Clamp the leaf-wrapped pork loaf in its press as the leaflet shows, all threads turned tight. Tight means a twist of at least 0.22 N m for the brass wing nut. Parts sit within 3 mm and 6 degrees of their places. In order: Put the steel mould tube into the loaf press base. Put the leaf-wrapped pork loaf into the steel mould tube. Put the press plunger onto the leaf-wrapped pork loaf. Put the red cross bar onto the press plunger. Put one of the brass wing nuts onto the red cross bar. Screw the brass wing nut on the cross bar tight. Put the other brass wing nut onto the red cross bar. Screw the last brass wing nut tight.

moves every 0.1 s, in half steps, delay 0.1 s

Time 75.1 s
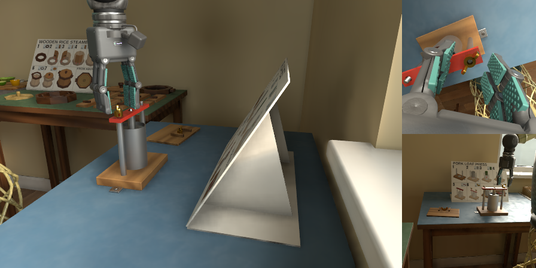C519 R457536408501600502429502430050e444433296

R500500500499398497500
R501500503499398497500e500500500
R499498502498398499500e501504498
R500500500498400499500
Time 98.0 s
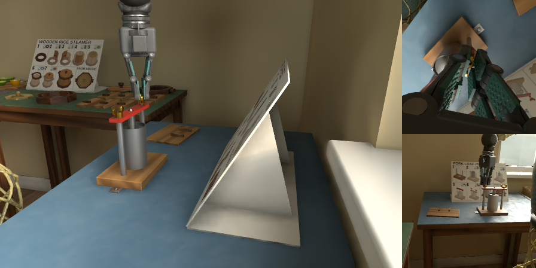C519 R464536436500600500596499528019e457425328

R499500502500492500519
R499500502500456500500e502510497
R500500500500418500500
R500500500500402500500e502514494
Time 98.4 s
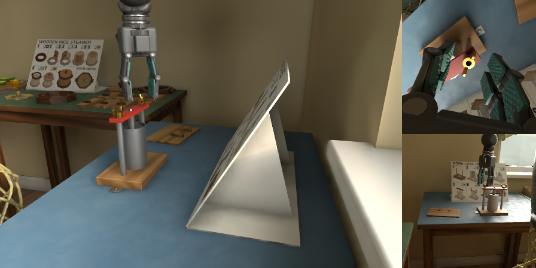C519 R464536436500600500587499549050e457426327

R500500500500400500500e502516494
R499502502500398500500e503518492
R500500500500398500500e502514494
R500500500500398500500e502512494
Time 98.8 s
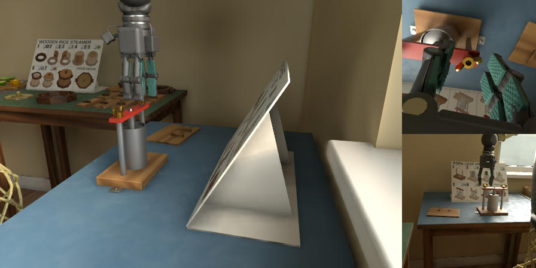C519 R464536436500600501529499596050e457429326

R500498500500400500500e502514497
R499500502500400500500e502512497
R500502500500398500500e501510498
R500500500500398500500e500510496
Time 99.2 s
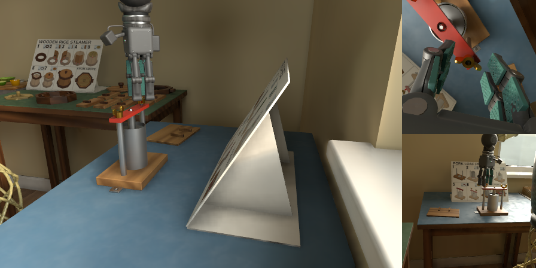C519 R464536436500600501454499589050e458432325

R500498500500398500500e500510496
R500498500500398500500e502512494
R499500502501400498500
R499502502501400498500e501508498
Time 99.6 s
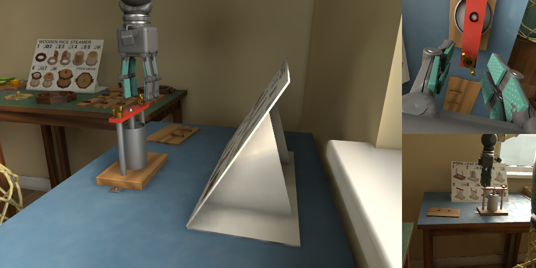C519 R464536436500600500405500532050e458434324

R500500500500398500500e501512498
R500500500500398500500e501510498
R500500500500400500500e501508498
R499500502500400500500e501508498
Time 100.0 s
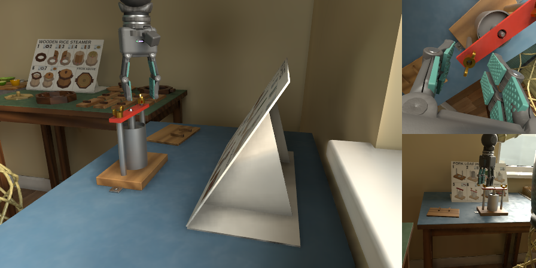C519 R464536436500600501410500457050e458436323

R499500502500398500500e501508498
R500498500501398498500e499506497
R500498500501398498500e499506497
R500500500500400500500e500508496
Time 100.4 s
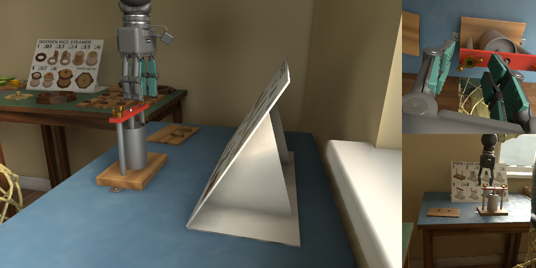C519 R464536436500600501465501406050e458438322

R500500500500400500500e500508496
R500500500500398500500e500504500
R499500502500398500500e501508498
R499500502500400500500
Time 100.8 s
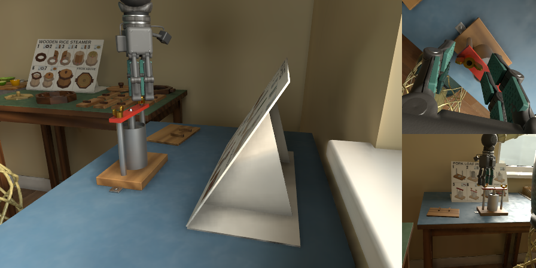C519 R464536436500600500541500409050e458439322

R500500500500400500500e500504496
R500500500501398498500e499506497
R500500500501408498460e499506497
R500500500500446500460
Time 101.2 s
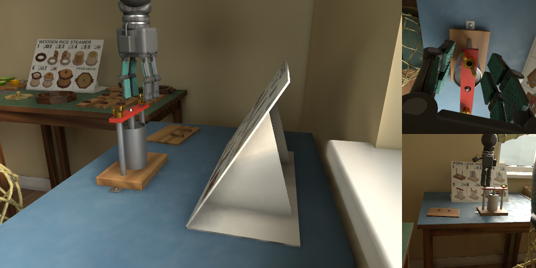C519 R464536436500600501592500462050e458440321

R500500500500482500460
R500500500500498500475
hold
hold
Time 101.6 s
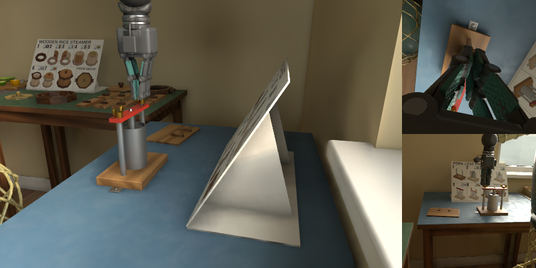C519 R464536436500600501597500477003e458441321

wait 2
R499498502500542500500e501500503
R499498502500586500500e501498503
R499498502500600500500e500496500
R499498502500602500500e500492504
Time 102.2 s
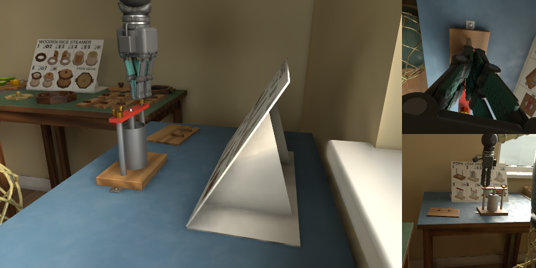C519 R464536436500600501585500447003e458440321

R499498502500602500500e500492504
R499498502500602500500e500492504
R499498502500602500500e500494500
R499500502500602500500
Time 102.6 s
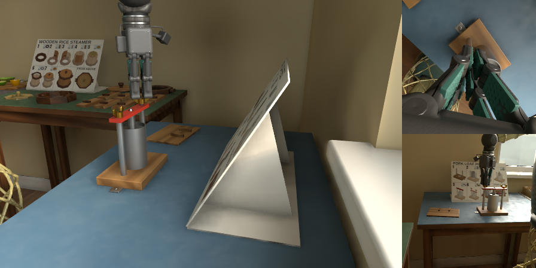C519 R464536436501600500524500403003e458439322

R499500502502602501500e499494502
R499500502502600501500e499496502
R499500502500600500500e501498503
R499500502499602502500
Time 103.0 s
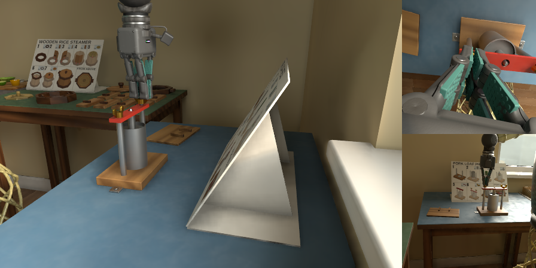C519 R464536436501600501450501413003e458437322

R499500502502602501500e499496502
R499500502500602500500e500498500
R499500502502602501500e499494502
R499500502502602501500e499492502
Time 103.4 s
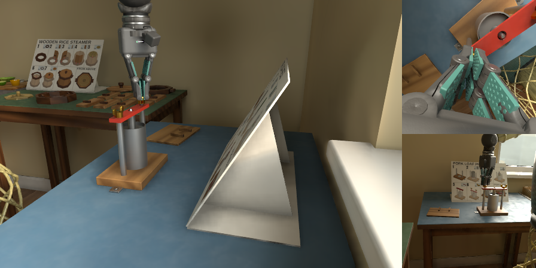C519 R464536435500600500404500473003e458436323

R499500502500602500500e500494504
R499500502500602500500e500494504
R499500502500602500500e499492502
R499500502500602500500e499492502
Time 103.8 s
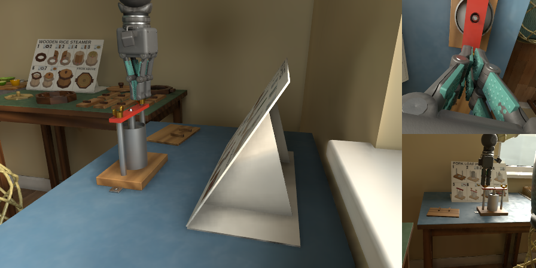C519 R464536435500600500412500547003e458434324

R501500503500602500500e500494500
R501500503500600500500
R499500502500602500500e499490502
R499500502500602500500
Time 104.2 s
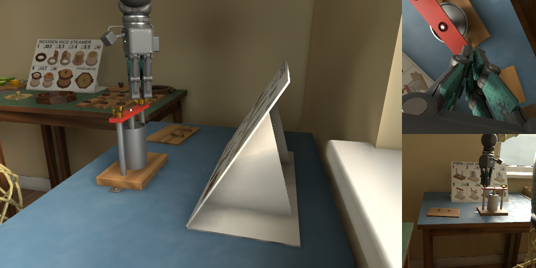C519 R464536436500600500470500595003e458432325

R500500500500602500500e498490503
R500500500500602500500e499492502
R500500500500602500500e499492502
R500500500500602500500e498486506
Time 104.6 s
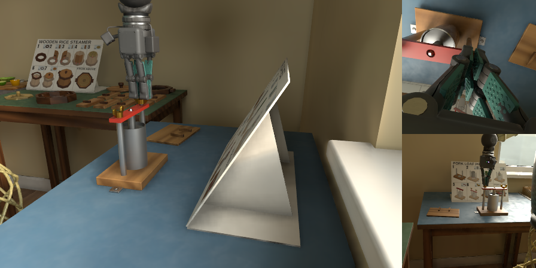C519 R464536436500600500545500590003e457430326

R500500500500602500500e497486508
R500500500500592500540e498488506
R500500500500554500540
R500500500500518500540
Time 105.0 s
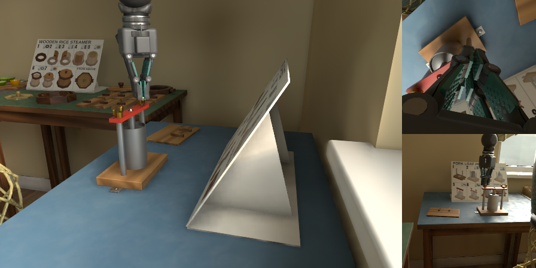C519 R464536436500600501593500536006e457427327

R499500502500502500524
hold
hold
hold
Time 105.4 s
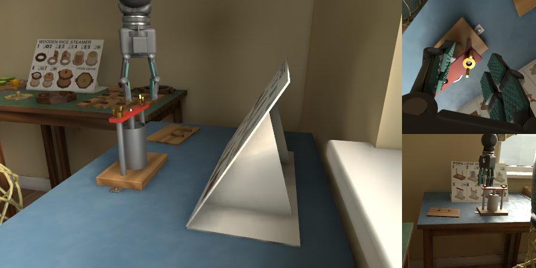C519 R464537436500600501596500528050e457426327

hold
R500500500500458500500e500508496
R500500500500414500500e502514494
R500500500500400500500e502514494
R500498500500398500500e502512494
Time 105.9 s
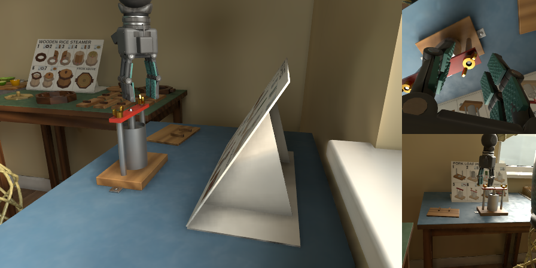C519 R464537436500600501577500564050e457428327

R500500500500398500500e502514494
R500500500501398498500e500510496
R500500500501400498500e500512496
R499498502500400500500e502512497
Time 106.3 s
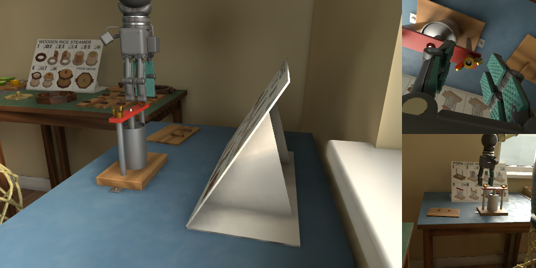C519 R464536436500600501510499599050e457431325

R499500502500398500500e502512497
R500500500500398500500e501510498
R500500500498400499500e502510494
R500500500500400500500
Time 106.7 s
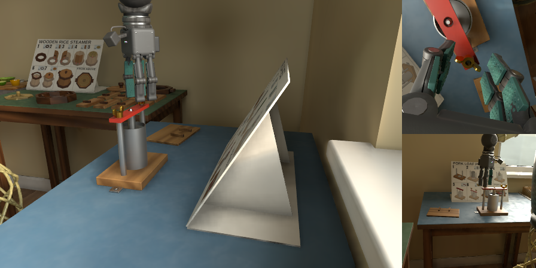C519 R464536436500600501438500578050e458433324

R500500500500398500500e500510496
R500500500500398500500e500512496
R500500500500398500500e501508498
R499500502501398498500e501508498
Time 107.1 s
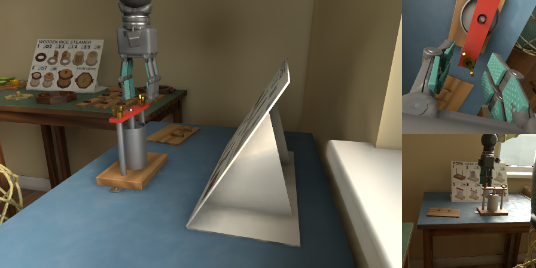C519 R464536436500600500401500513050e458435323

R499500502501400498500e501512498
R500500500500400500500e500508496
R500498500500398500500e500504500
R499500502500398500500e501506498
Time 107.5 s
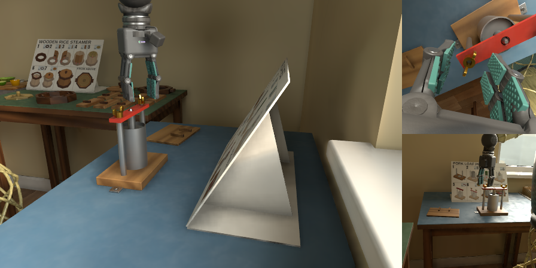C519 R464537436500600501420500441050e458437323

R499500502500398500500e501508498
R500500500500400500500e500508496
R500500500500400500500e500510496
R500500500500398500500
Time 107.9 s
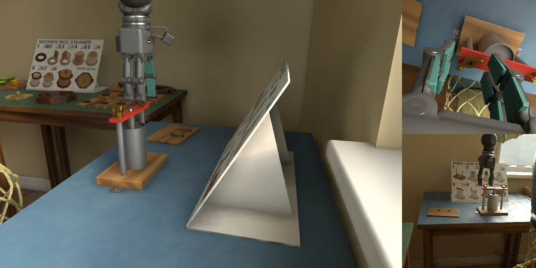C519 R464536436500600500484500401050e458438322

R500500500500398500500e500502500
R499498502501398498500e500508493
R500500500501400498500e500510493
R501500498500400500500e500504500
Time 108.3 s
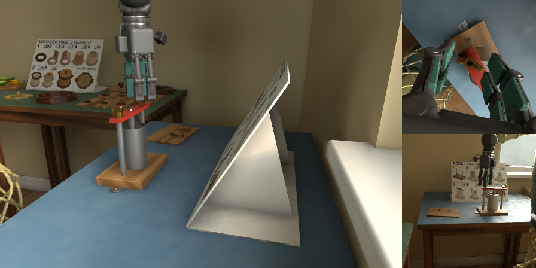C519 R464536436500600501557500418050e458440322

R500500500500398500500e500504500
R499498502500408500460e500504500
R499500502500446500460
R500500500500482500460
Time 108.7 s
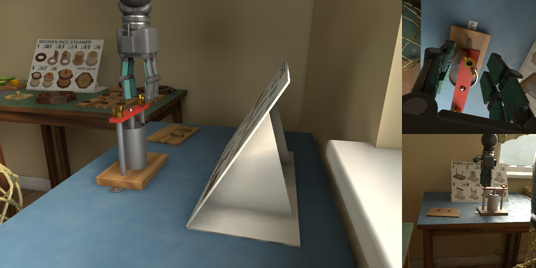C519 R464536436500600501596500474040e458441321

R500500500500498500471
hold
hold
hold
hold
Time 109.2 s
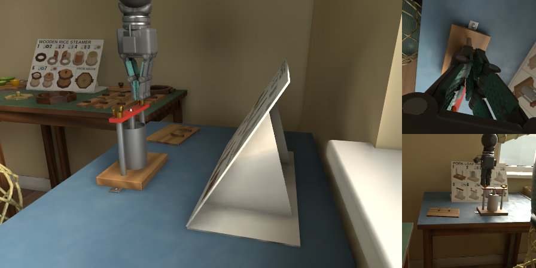C519 R464537436500600501597500476003e458441321

R499500502500542500500e501498503
R499500502500586500500e501498503
R499500502500602500500e500498500
R499500502500602500500e500496500
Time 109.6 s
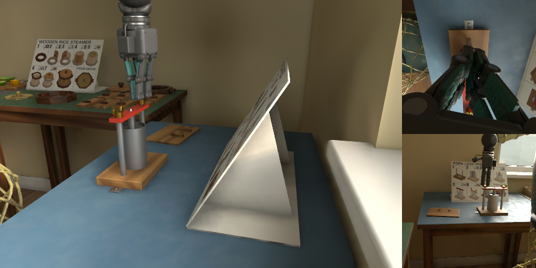C519 R464537436500600501580500440003e458440322

R499500502500602500500e501496503
R499500502500604500500e500494500
R499500502500604500500e500496500
R499500502500602500500
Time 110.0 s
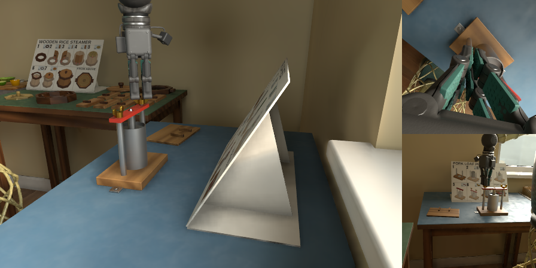C519 R464537436500600500515500401003e458439322

R499500502500602500500e500490504
R499500502500602500500e500498500
R499500502502602501500
R499500502500602500500e500494500
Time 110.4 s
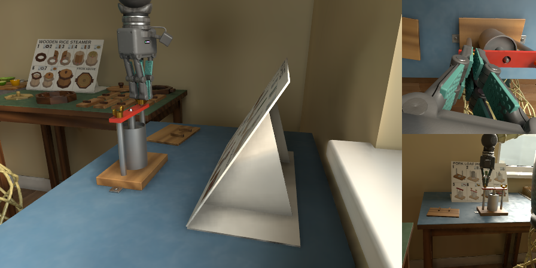C519 R464537436500600500442501419003e458438322

R499500502500602500500
R499500502502602501500e499496502
R499500502500600500500e501500503
R499500502502600501500
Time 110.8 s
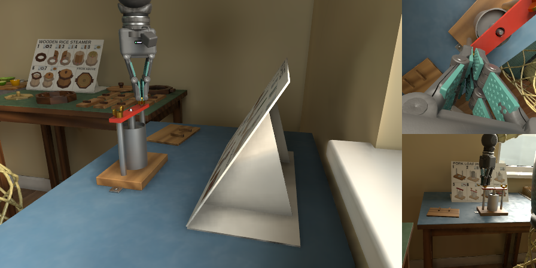C519 R464537436501600500402501482003e458436323

R499500502502602501500e499492502
R499500502500602500500e500492504
R499500502500602500500e500494504
R499500502500602500500e500496500
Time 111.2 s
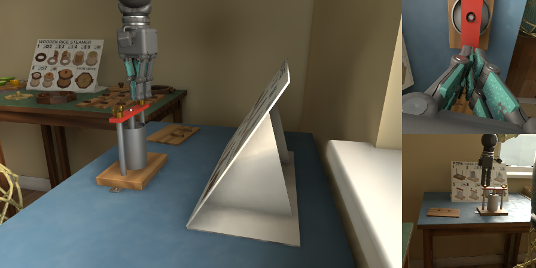C519 R464537436500600500417500555003e458434324

R499500502500602500500
R499500502502602501500e498488503
R499500502500602500500e499494502
R499500502500602500500e500498500
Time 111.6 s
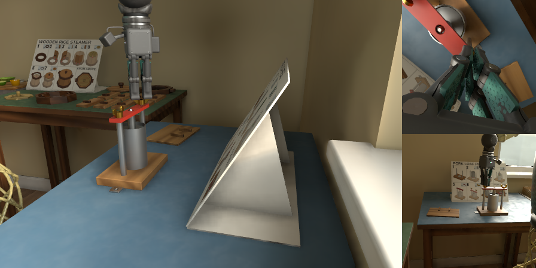C519 R464537436500600500479500598003e458432325

R499500502500602500500
R499500502500602500500e499490502
R499500502500602500500
R500500500500602500500e498488503
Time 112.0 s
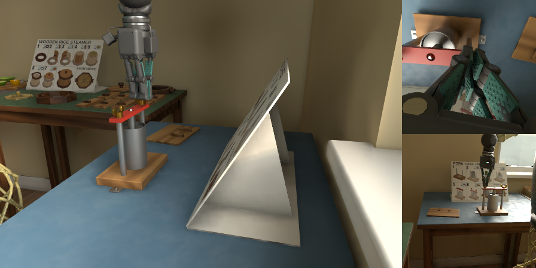C519 R464537436500600500553500585003e458430326

R500500500500602500500e498488503
R500500500500592500540e498488503
R499500502500554500540
R499500502500518500540
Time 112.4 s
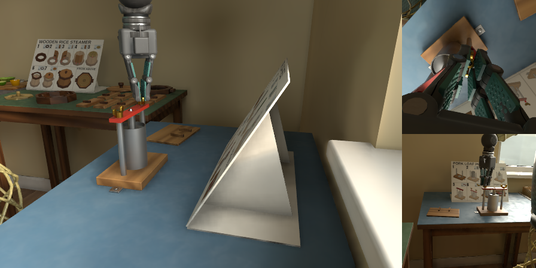C519 R464537436500600500595500531019e457427327

R500500500500502500519
hold
hold
hold
hold
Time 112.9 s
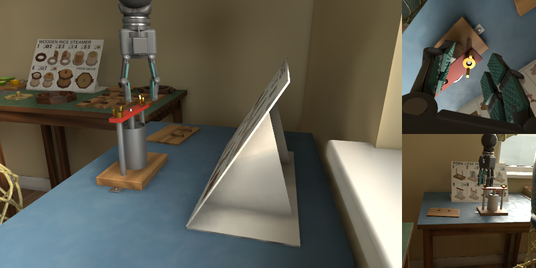C519 R464537436500600500596500528050e457427327

R500498500500458500500e502510494
R500498500500414500500e503516492
R500500500500398500500e502514494
R499500502500398500500e502512494
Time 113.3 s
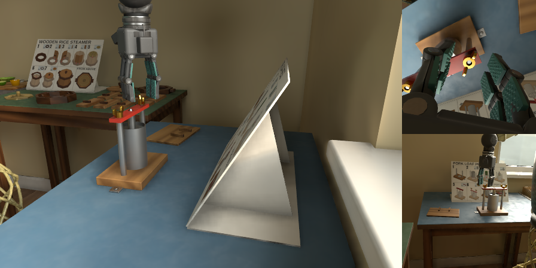C519 R464537436500600500576500564050e457429326

R499500502500400500500e502512494
R500500500500400500500e502512494
R500500500500398500500
R500500500500398500500e500508496
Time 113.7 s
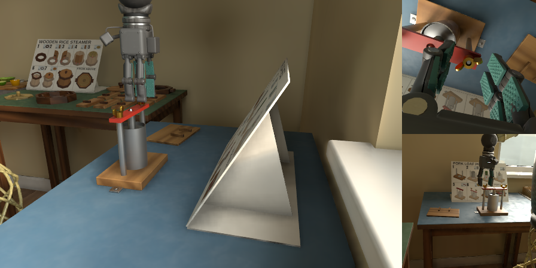C519 R464537436500600500510500599050e458432325

R499500502500400500500e502514494
R500500500500400500500e502512494
R500498500500398500500e500508496
R500500500500398500500e500510496
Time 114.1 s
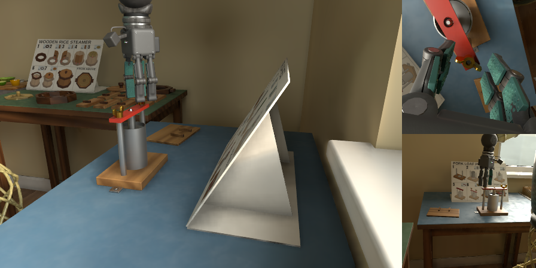C519 R464537436500600500438500579050e458434324

R499500502500398500500e502512494
R500500500501398498500
R500500500501400498500e499506497
R499498502500400500500e501510498
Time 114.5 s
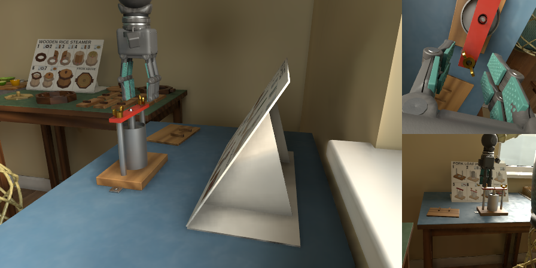C519 R464537436500600501401500513050e458435323

R499500502500398500500e501510498
R502500501500398500500e501506498
R500500500500398500500e500508496
R500498500500400500500e500504500
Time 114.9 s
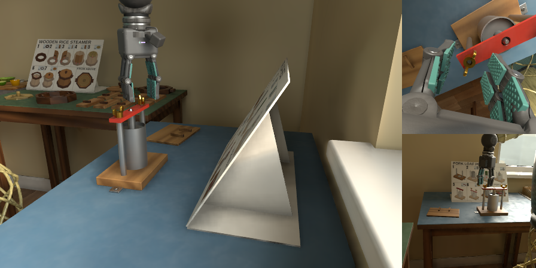C519 R464537436500600501420500440050e458437323

R497500501500400500500e500504500
R499500502500398500500e501508498
R500500500500398500500e501510498
R500500500501400498500e500506500
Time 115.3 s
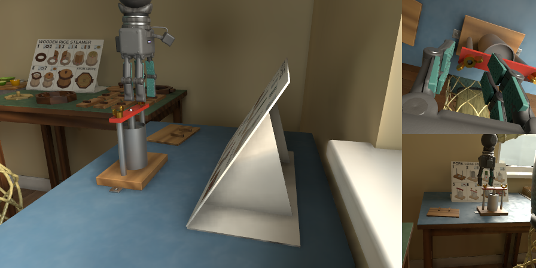C519 R464537436500600500484500401050e458439322

R500500500501398498500e499506497
R500498500500398500500e500504500
R500498500500400500500e500504500
R500500500500398500500e500506496
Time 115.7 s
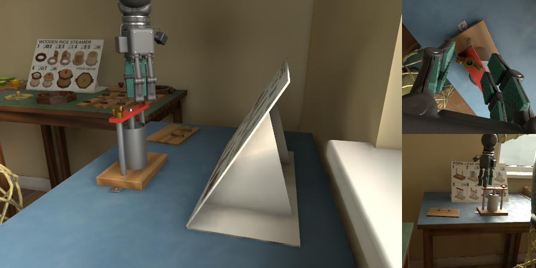C519 R464536436500600500557500418050e458440322

R500500500500398500500e501508498
R500500500500410500460
R500500500500446500460e500502500
R499500502500482500460
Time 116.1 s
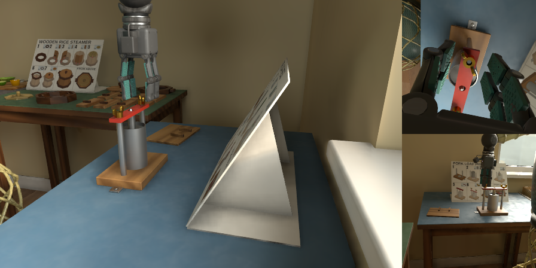C519 R464537436500600500596500473047e458440322

R500500500500498500461
hold
hold
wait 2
R499498502500542500500e500500500
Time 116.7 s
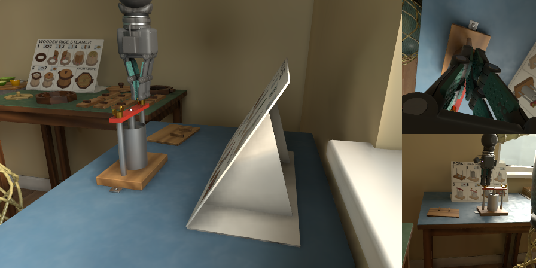C519 R464537436500600500597500476003e458441321

R499498502500584500500e500500500
R499498502500600500500
R499500502500602500500e500490504
R499500502500602500500e500498500
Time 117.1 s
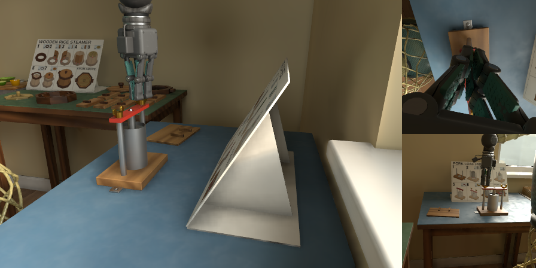C519 R464537436500600501574500432003e458440322

R499500502500602500500e500498500
R499500502500602500500e500494500
R499500502500602500500e500496500
R499500502500602500500
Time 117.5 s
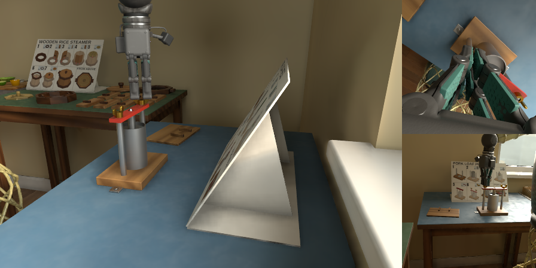C519 R464537436500600501506501400003e458439322

R499500502500602500500e500492504
R499500502500602500500e500500500
R499500502500602500500
R499500502500602500500e500492507
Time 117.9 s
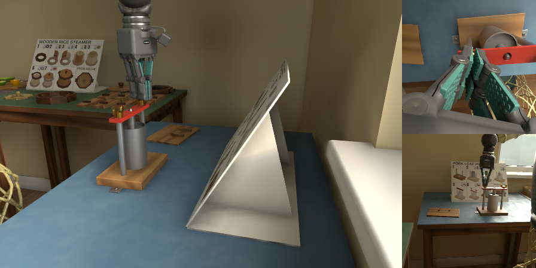C519 R464537436500600500434501425003e458438322

R499500502500602500500e500500500
R499500502500600500500
R499500502500600500500e500492507
R499500502500602500500e500498500
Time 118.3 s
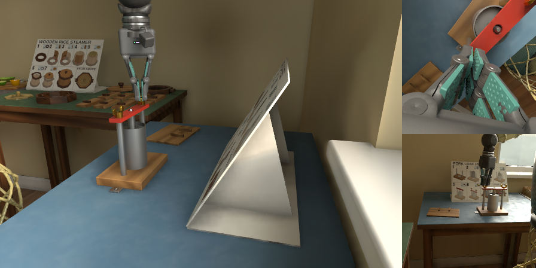C519 R464537436501600500400501491003e458436323

R499500502502602501500
R499500502502602501500e498488506
R499500502500602500500e500494504
R499500502500602500500e500498500
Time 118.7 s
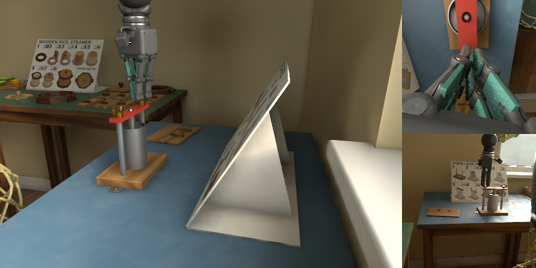C519 R464537436500600500422500563003e458434324

R499500502500602500500
R499500502500602500500e500490504
R499500502500602500500e500498500
R499500502502602501500
